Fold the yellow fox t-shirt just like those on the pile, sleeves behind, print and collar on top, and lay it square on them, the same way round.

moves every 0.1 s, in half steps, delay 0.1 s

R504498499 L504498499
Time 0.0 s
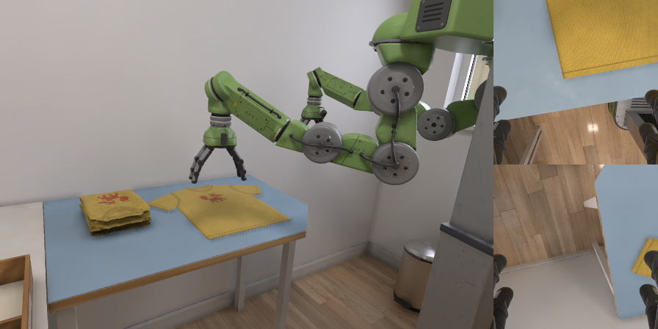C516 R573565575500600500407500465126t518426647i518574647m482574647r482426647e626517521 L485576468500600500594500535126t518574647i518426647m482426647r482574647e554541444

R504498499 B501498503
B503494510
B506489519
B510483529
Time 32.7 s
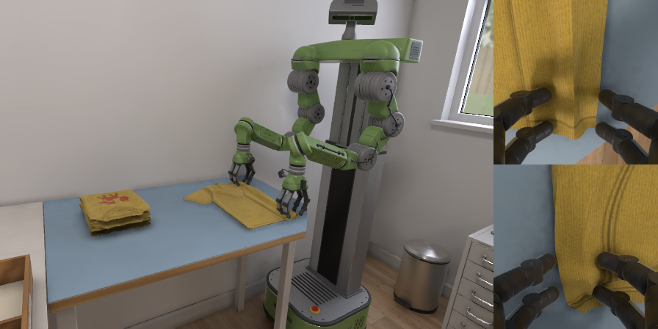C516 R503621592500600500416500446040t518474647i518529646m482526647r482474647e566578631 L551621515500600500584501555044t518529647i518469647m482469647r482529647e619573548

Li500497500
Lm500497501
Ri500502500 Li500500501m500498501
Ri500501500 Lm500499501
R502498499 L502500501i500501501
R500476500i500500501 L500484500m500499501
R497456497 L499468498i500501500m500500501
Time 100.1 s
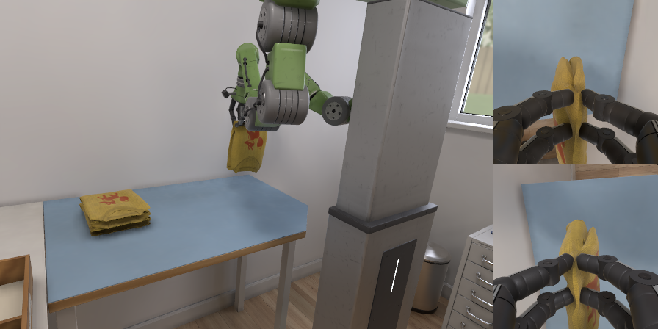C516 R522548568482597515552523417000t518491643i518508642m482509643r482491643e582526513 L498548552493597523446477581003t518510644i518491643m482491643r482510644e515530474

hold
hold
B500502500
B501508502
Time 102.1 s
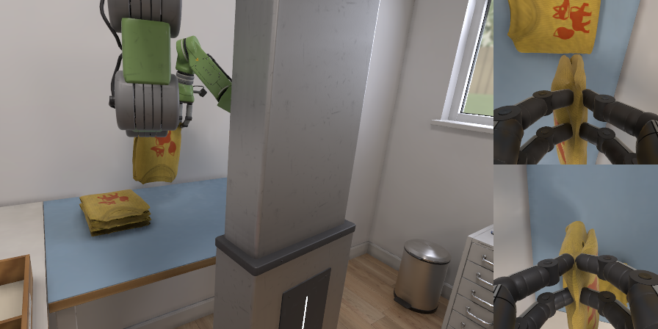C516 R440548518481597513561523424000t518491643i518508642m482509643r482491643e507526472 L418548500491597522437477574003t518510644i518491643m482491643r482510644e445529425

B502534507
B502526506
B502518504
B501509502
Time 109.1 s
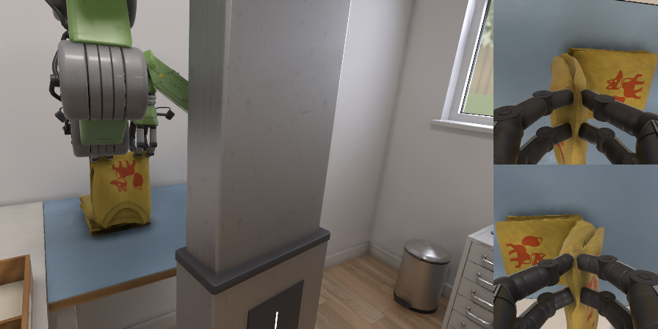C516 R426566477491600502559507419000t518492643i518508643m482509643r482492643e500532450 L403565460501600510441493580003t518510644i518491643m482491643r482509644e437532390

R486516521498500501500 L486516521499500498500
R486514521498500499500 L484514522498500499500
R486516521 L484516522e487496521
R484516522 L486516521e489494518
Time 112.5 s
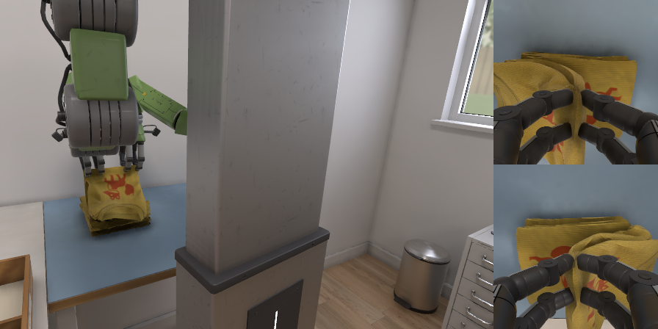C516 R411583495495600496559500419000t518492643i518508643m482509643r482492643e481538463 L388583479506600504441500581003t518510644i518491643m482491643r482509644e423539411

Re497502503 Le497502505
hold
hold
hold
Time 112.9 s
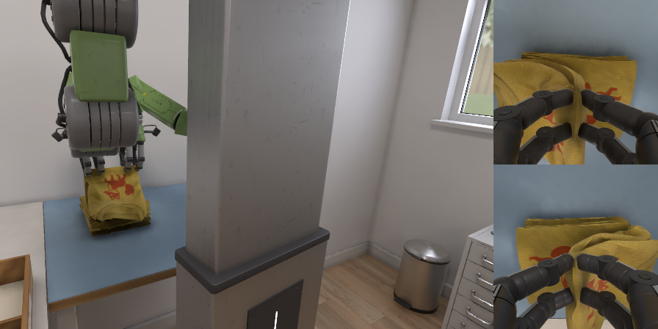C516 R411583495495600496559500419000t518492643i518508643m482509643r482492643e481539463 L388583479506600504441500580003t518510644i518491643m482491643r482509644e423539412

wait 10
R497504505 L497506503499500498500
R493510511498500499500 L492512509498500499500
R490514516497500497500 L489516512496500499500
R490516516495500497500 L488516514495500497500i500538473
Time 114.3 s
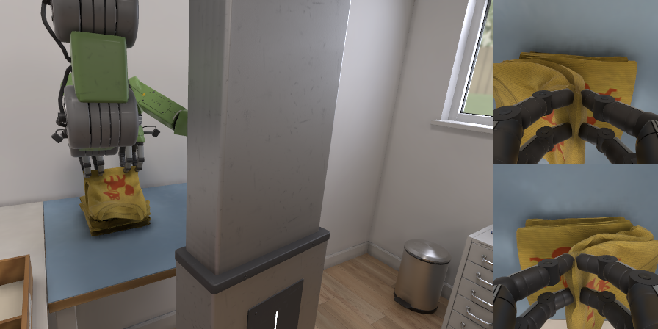C516 R410584496495600495559499419000t518492643i518508643m482509643r482492643e480538464 L387584480506600503441501581003t518510644i518491643m482491643r482509644e422539413

R488518516495500497500 L488518516496500495500
R489518518495500497500 L488518516497502497500
R489518518495500497500 L488518516495502497500
R489520518495498497500 L487520519494500495500
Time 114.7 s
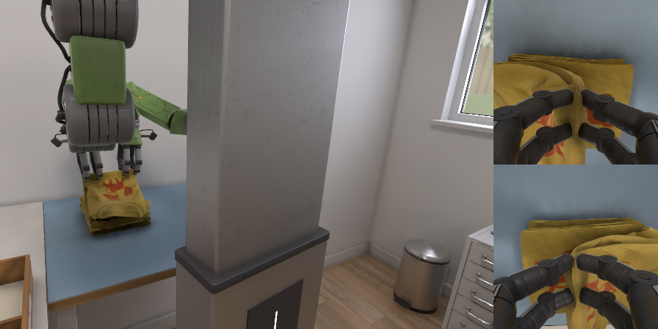C516 R407589500498600491559494420000t518492643i518508643m482509643r482492643e475537468 L384589483509600500441506581003t518510644i518491643m482491644r482509643e419538418

R487522519495498497500 L487522519494500495500
R487522521494500495500 L487522519495500497500
R487522519494500495500 L487520519494500495500
R487520519494500495500r500537474 L486520517494500495500
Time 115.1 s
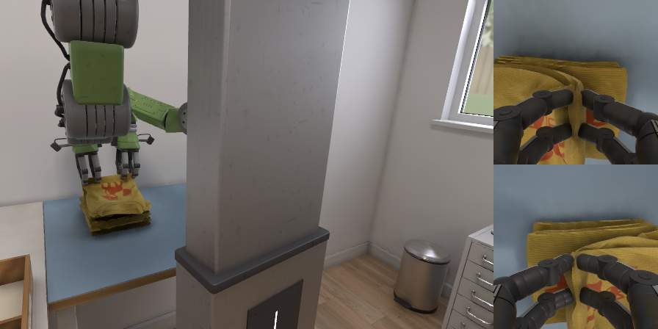C516 R404594505502599486560488421000t518492643i518508643m482509643r482492643e469534473 L381594488513599495442512581003t518509644i518490643m482491644r482509643e414535425

R489520518494500495500 L488520516494500495500
R489520518493500498500i500464474 L488520516494500495500
R490520516493500498500 L488518516495502497500
R490516516495500497500 L490516516495502497500m500539472
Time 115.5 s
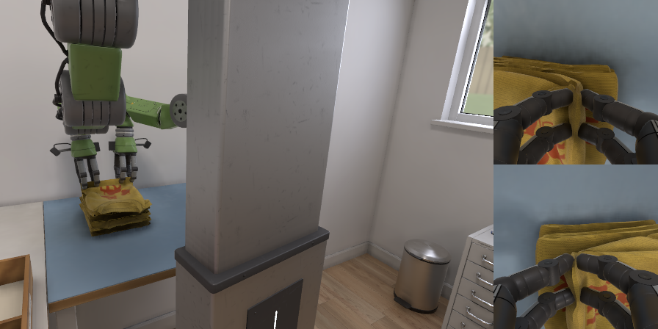C516 R401599509506598481559481422000t518492643i518508643m482509643r482492643e463530479 L378599491517598489443519580003t518509644i518490644m482491644r482509643e409531433

R491514513495500497500 L491514513495500497500
R495510510495500497500 L495512510495500497500
R499504504
L502498499
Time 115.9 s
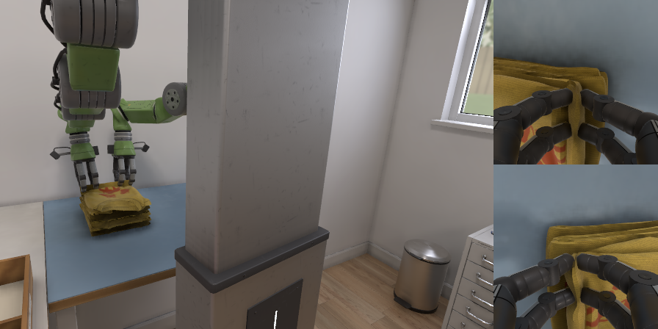C516 R399603512509597476559476423000t518492643i518508643m482510643r482492643e456522485 L376603495520597485444524579003t518509644i518490644m482491644r482509643e404523440

hold
hold
hold
hold
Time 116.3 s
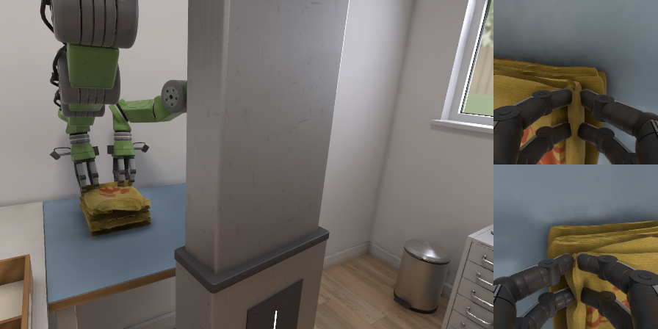C516 R399603512508597476559476423000t518492643i518508643m482510643r482492643e456521485 L376603495519597485444524579003t518509644i518490644m482491644r482509643e404523441

hold
R506496498 L503498495
hold
hold
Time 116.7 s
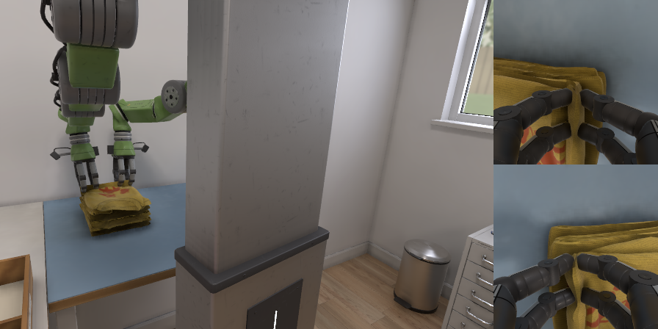C516 R399603512508597476559476423000t518492643i518508643m482510643r482492643e456522485 L376603495519597485444524579003t518509644i518490644m482491644r482509643e404523441

hold
R505498496
R504500499 L501500498
R502502501502500499500 L500502500
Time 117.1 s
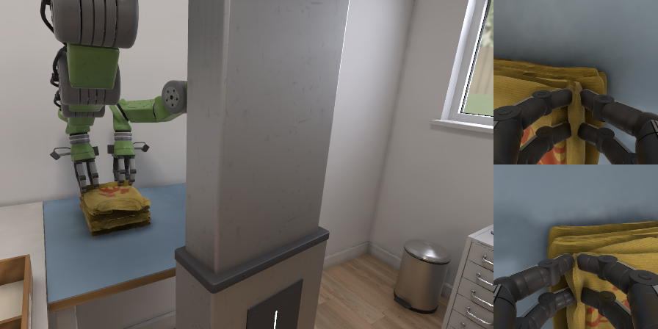C516 R399602512508597476559476423000t518492643i518508643m482510643r482492643e456522485 L376603495519597485444524579003t518509644i518490644m482491644r482509643e404523441

R501502502502500501500 L501502502502500501500
R501500504503500503500 L499502504505500503500
R501502504505502503500 L499502504506500505500
R501504504506502505500 L499502504506500505500
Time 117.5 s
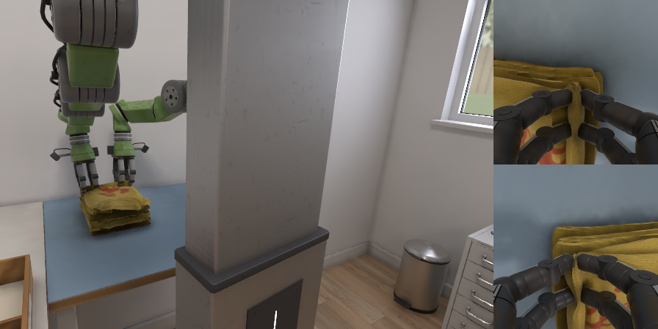C516 R398603513508597478559478422000t518492643i518508643m482510643r482492643e456522485 L375604496519597486444522580003t518509644i518490644m482490644r482509643e403523441

R501504504506500505500 L499504504
R502504506505500503500 L499504502503502503500
R501502504502502501500 L499502502
L502504499502500501500
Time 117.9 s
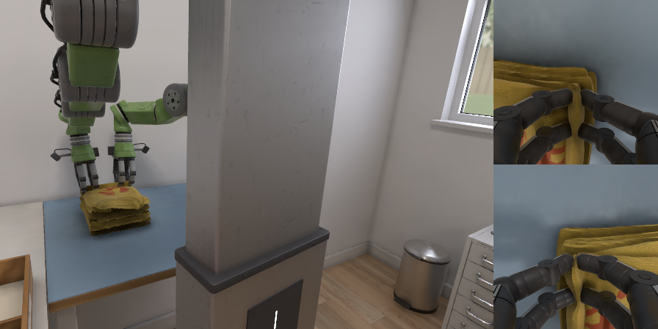C516 R398604514505598482559482421000t518492643i518508643m482510643r482492643e457524484 L374604498516598489444518581003t518509644i518490644m482491644r482509643e404523441

hold
hold
hold
R502500499
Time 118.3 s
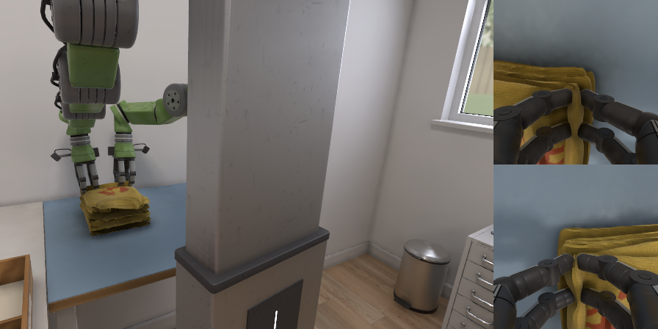C516 R398604515505598482558482421000t518492643i518508643m482510643r482492643e457524484 L374605498516598490444517581003t518509644i518490644m482490644r482509643e404524441

hold
R502498499502500501500t500525485i500467477m500465476r500534477 Lt500475485i500536476m500536475r500465476
R504496499503500503500t500523487i500469480m500467479r500532480 L503498495502500501500t500476486i500534478m500534477r500467478
R504496499505500503500t500521488i500471482m500469481r500530481 L503496497505500503500t500478488i500532481m500532480r500469481
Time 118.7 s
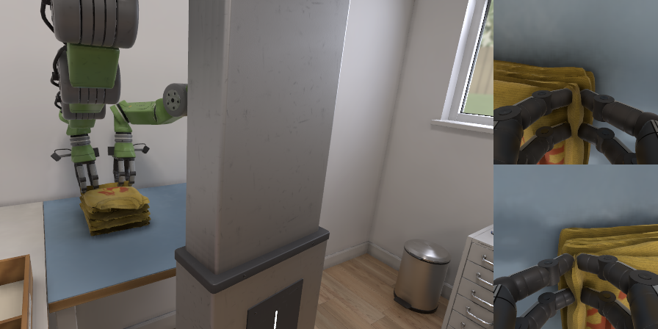C516 R397604515505598482558483420000t518492643i518508643m482510643r482492643e457524484 L374605498516598490444517581003t518509644i518490644m482490644r482509643e404524441

R502496499506500505500t500512495i500483492m500481491r500518492 L501498498506500505500t500487495i500520491m500520491r500481491
R500496500508500506500t500496501i500502501m500501500r500498501 L499498498506500506500t500503501i500500501m500499500r500501500
R502498501508500506500t500490503i500510504m500508503r500490503 L500498500508498506500t500509502i500492502m500491502r500509502
R501496502507500504500t500488503i500513504m500510503r500488503 L500496500508498506500t500510501i500490502m500490502r500511502
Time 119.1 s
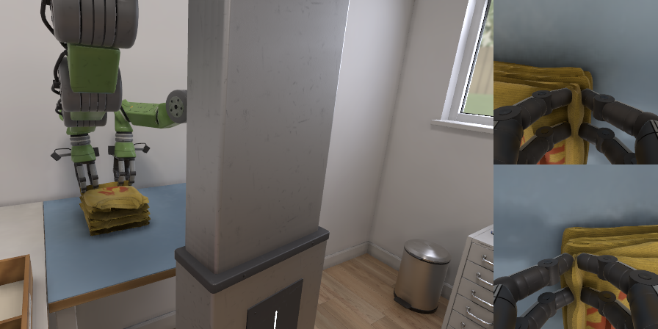C516 R397604515501599486558488420002t518491644i518509644m482511644r482491644e460529482 L373604498513599494443512581006t518511645i518489645m482490645r482510644e406529437

R501496502507500504500t500489502i500514503m500513502r500486502 L500496500508500506500t500511501i500487502m500487502r500513502
R499494502508500506500t500496500i500506500r500494500 L501496502507500504500t500505500i500490501r500507501
R501494502508502506500t500495500i500506500m500507500r500495500 L501494502507500504500t500505500m500488500r500505500
R501488502506502506500t500497500i500503500m500503500 L500488500508500506500t500503500i500496500m500490500r500504500
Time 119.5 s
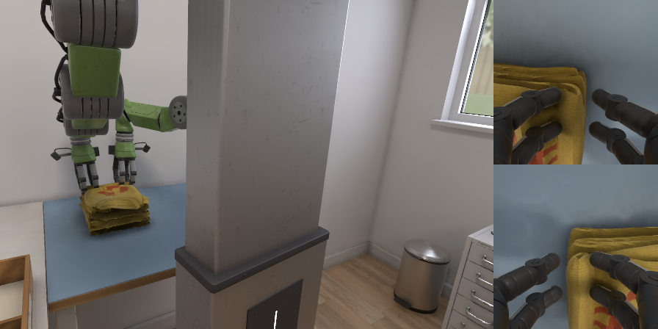C516 R397603516498600492559495419028t518478647i518522647m482523647r482477647e463532479 L373604499509600500442505581030t518523646i518477647m482478647r482523647e408533434

R500484500506500505500t500495500i500505500m500504500r500495500 L500482500506500505500t500504500i500497500m500490500r500504500
R502476499505500503500 L502476499505498503500t500505500i500496500r500505500
R503470497505500503500t500495500i500505500m500504500r500495500 L501470498506498505500i500496500m500499500r500504500
R505464494507500504500 L505464494506500506500t500505500i500495500m500501500r500505500
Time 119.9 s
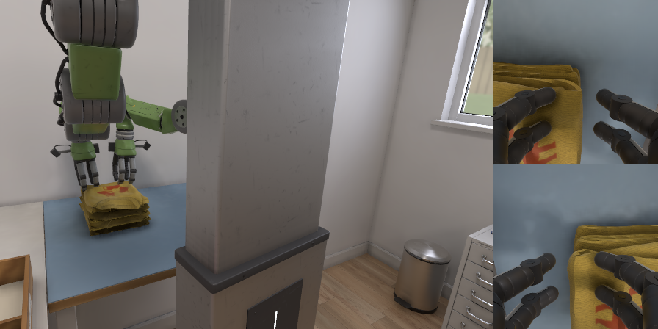C516 R396600517494600496558500419038t518473647i518526647m482527647r482473647e465534477 L373600500506600505442500581039t518528646i518472647m482467647r482527647e410535431

R508458491508500506500t500495500i500506500m500505500r500495500 L508458491508500506500t500504500i500496500m500501500r500504500
R511456488506502506500i500504500 L510456486507500504500t500504500i500496500m500499500r500504500
R512460486507502504500t500496500i500504500m500504500r500496500 L510460484506500505500r500503500
R509470487505500503500 L509470489506500505500
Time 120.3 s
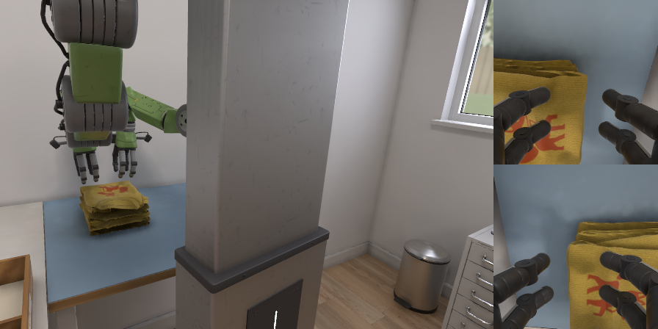C516 R397592516490599502557507418048t518468647i518532647m482532647r482468647e469537474 L373592499501599511442492581049t518533646i518468647m482467647r482532647e413538426

R504486493502500501500 L506486494m500499500
hold
L500500500
hold
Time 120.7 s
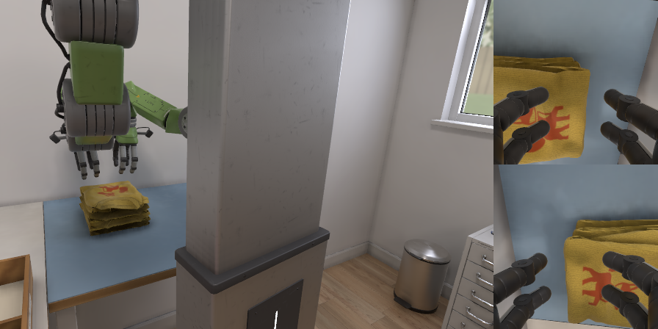C516 R398588514488599505557511419052t518466647i518534647m482534647r482466647e471538472 L375588497499599513442489580052t518534646i518466647m482466647r482534647e415539424

hold
R516494491t500499500i500502500m500502500r500498500 L509494487t500502500i500497500m500498500r500503500
R527490486501500502500t500493500i500508500m500508500r500492500 L514492477t500508500i500492500m500492500r500508500
R536488481502500501500t500488500i500513500m500513500r500487500 L518490469t500513500i500487500m500487500r500513500
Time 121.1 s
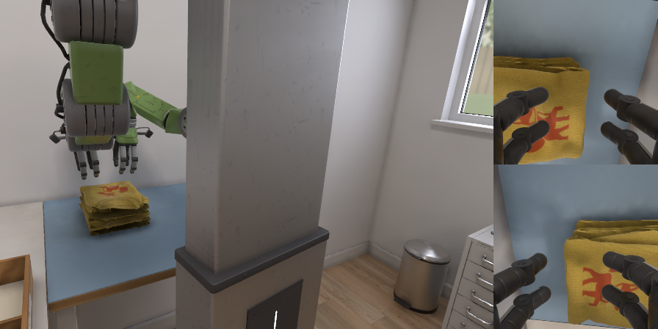C516 R399588514489599504557510419053t518465647i518534647m482534647r482466647e472538471 L375588497499599513442489581053t518535646i518466647m482466647r482534647e415539423

R540488480t500484500i500517500m500516500r500483500 L519488467502500501500t500516500i500483500m500483500r500517500
R541488477502500501500t500483500i500518500m500518500r500482500 L521488464t500517500i500482500m500482500r500518500
R545488476t500482500i500518500m500518500r500482500 L522488464501498502500t500517500i500482499m500482500r500518500
R549488475t500485500i500518500m500518500r500482500 L524486461501498502500t500519500i500482499m500482500r500518500
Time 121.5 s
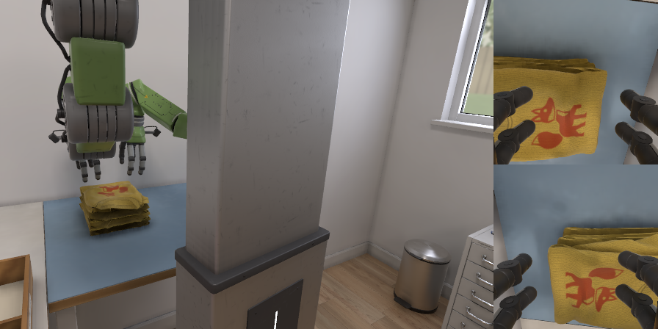C516 R407585510487599506557513419088t518448647i518552647m482551647r482448647e479542467 L379586490499599514442487580089t518553647i518448647m482448647r482552647e419543417

R551486474500500500500t500484499i500517499m500517499r500483499 L525486459502500501500t500516500i500484500m500484500r500516500
R554486471502500501500 L526486454i500489500
R556486470 L527484452501500502500
R558484470502500499500i500501500m500501500r500499500 L527484452501500502500m500499500
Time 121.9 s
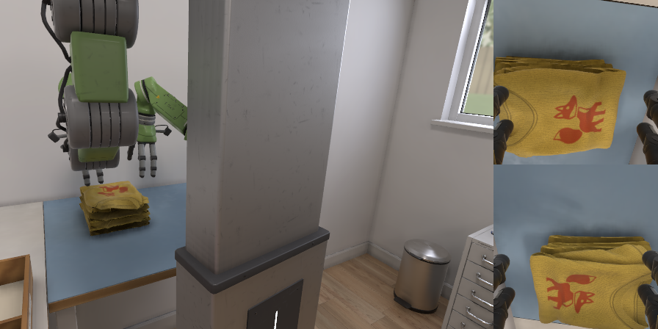C516 R418582504485599508557515419126t518427646i518573646m482573647r482427646e489546461 L384583481497599516441485580126t518574647i518427647m482427647r482573647e424546409

R560484469502500499500 L529484451502500501500
R559484467502500501500 L529484451
R560484469 L529484451500500500500
R562484469502500499500 L529484449501500502500
